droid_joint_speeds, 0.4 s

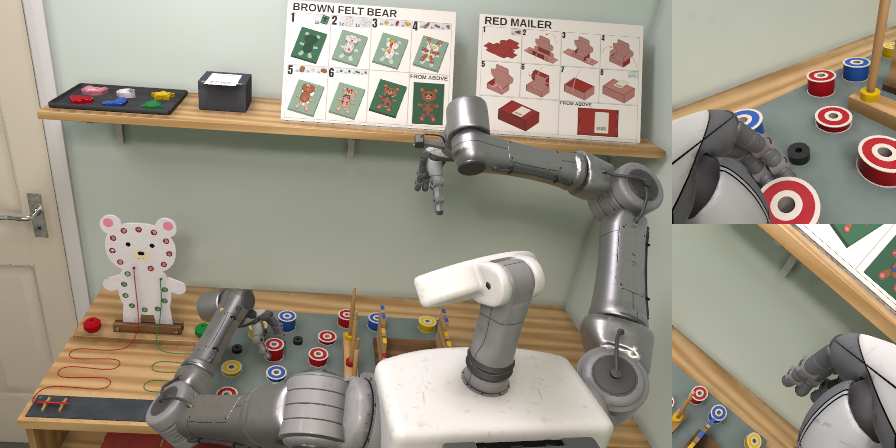R joints 116 52 -62 112 92 -100 86, 554 -36 562, 0 0 -100, 100 0 0, 104, tips 9 -10 133, 25 112 135, 7 113 135, -11 113 131. L joints 33 44 -21 85 80 -65 1, 688 288 44, -21 -42 -88, -90 44 0, 50, tips 13 -17 134, 26 -82 136, 6 -83 136, -11 -43 71. Torso joints 702. Base. Camera -537 326 1058, 88 -13 -46, -11 -99 7

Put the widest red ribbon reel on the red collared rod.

[0.00, 0.00, 0.00, 0.00, 0.00, 0.00, 0.00, 0.00, 0.000, 0.000, 0.000, 0.000, 0.000, 0.000, 0.000, 0.000, 0.000, 0.000, 0.000, 0.000, 0.00, 0.02, 0.01, 0.04, 0.00, -0.02, 0.03, 0.68, 0.001, -0.025, -0.002, -0.002, 0.012, -0.003, 0.000, 0.006, -0.002, 0.000, 0.000, -0.011, 0.000, 0.000, 0.000, 0.000]
